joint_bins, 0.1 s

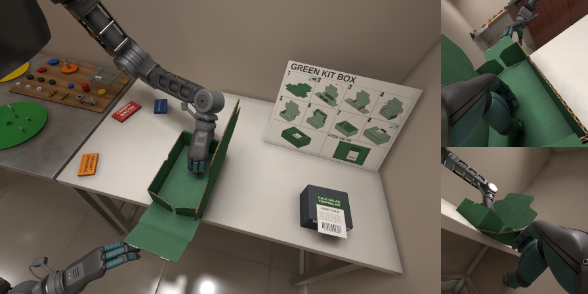R joints -29 27 0 96 137 -42 -122, 386 -243 804, 56 50 -66, 49 44 75, 52, tips 15 14 124, 21 80 125, 4 81 125, -12 80 122. L joints 18 14 -26 87 53 -81 -65, 478 71 817, 0 0 -100, -2 100 0, 24, tips 15 -27 124, 21 -67 125, 4 -67 125, -12 -67 122. Torso joints 418. Base. Camera 617 -319 1455, -10 60 -79, 97 24 7

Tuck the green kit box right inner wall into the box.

136 151 118 140 122 134 151 163 128 125 128 128 131 128 128 131 127 128 131 128 128 128 128 128 128 128 128 71 128 128 128 128 128 128 128 128 128 128 128 128 128 128 128 128
